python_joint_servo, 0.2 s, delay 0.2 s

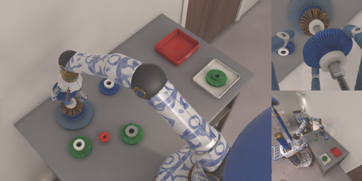R joints -9 44 3 73 -2 48 -1, 678 122 209, 25 6 -97, 94 23 26, 100, tips 0 -52 147, 54 28 147, -55 28 147. Torso joints 592. Base. Camera 1 375 1232, 41 -36 -84, -70 -71 -3
arm.servo_j([-0.157, 0.770, 0.057, 1.278, -0.043, 0.833, -0.022])
arm.gripper.move(0.100)
arm.move_thumb(0.000, -0.052, 0.147)
arm.move_index(0.054, 0.028, 0.147)
arm.move_middle(-0.055, 0.028, 0.147)
torso.move(0.592)
base.move(0.000, 0.000, 0.000)

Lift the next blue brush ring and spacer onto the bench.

arm.servo_j([-0.179, 1.031, 0.050, 0.700, -0.049, 1.423, -0.029])
arm.gripper.move(0.085)
arm.move_index(0.043, 0.024, 0.147)
arm.move_middle(-0.042, 0.024, 0.147)
